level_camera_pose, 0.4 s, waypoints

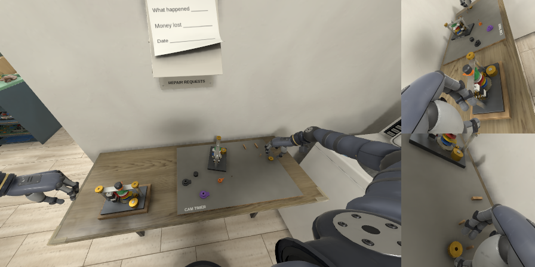R 417 589 507, 1 100 0, -81 0 58, 35, tips 14 22 124, 24 72 125, 7 72 125, -10 41 66, -22 39 60. L -460 465 205, 6 100 3, -85 7 -53, 18, tips 15 -30 124, 24 -63 126, 6 -63 125, -10 -40 66, -21 -39 60. Base. Camera 1509, 0 65 76, 100 0 0
R604647377501600500419500558035t500500500i500500500m500500500r500500500l500500500 L385616301506600503415507447018t500500500i500500500m500500500r500500500l500500500 B500500500

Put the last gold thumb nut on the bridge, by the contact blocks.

R604656377500600500418500558036t500499500l500500499 Lm500499500
